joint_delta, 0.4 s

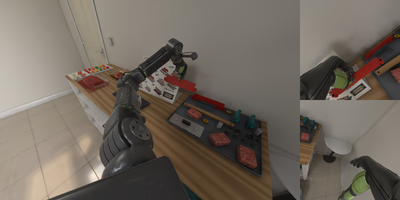R joints 155 73 -91 123 -68 107 -126, 282 -285 365, 0 0 -100, 100 0 0, 96, tips 15 -12 123, 21 106 124, 4 106 125, -13 107 122, -28 104 102. L joints 49 82 -17 87 66 -88 22, 439 598 213, -1 1 -100, -88 -47 0, 0, tips 15 -39 124, 24 -55 125, 6 -53 125, -10 -42 56, -22 -42 51. Torso joints 397. Base. Head 71 37. Camera 50 84 500, 26 75 -61, 94 -33 0

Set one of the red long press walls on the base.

R500499500500500500501500 L500774228517781770411500t501489496i499505499m499506497r500501501l500500500 B500500500
